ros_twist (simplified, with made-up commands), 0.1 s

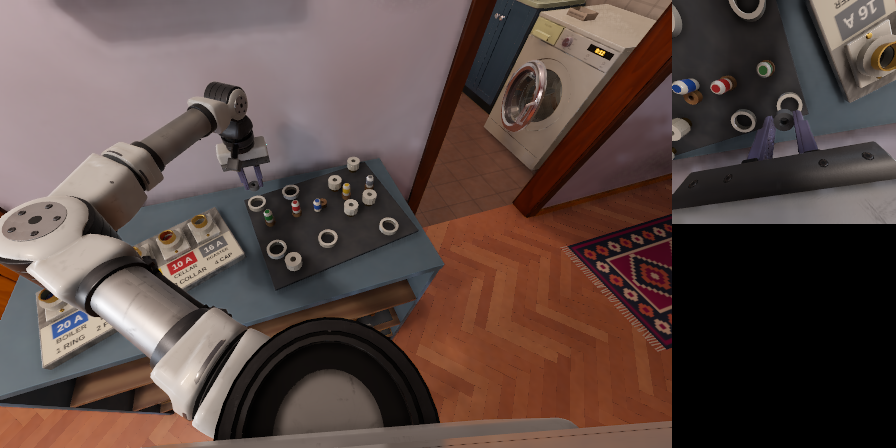R 771 183 909, -1 1 -100, -26 97 1, 26. Base. Camera 244 -5 1418, 60 -4 -80, -6 -100 0

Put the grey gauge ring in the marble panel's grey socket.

twist: {linear: {x: -0.120, y: 0.207, z: -0.003}, angular: {x: 0.00, y: 0.03, z: 0.07}}
gripper: {position: 0.018}
cmd_vel: {linear: {x: 0.000, y: 0.000}, angular: {z: 0.00}}
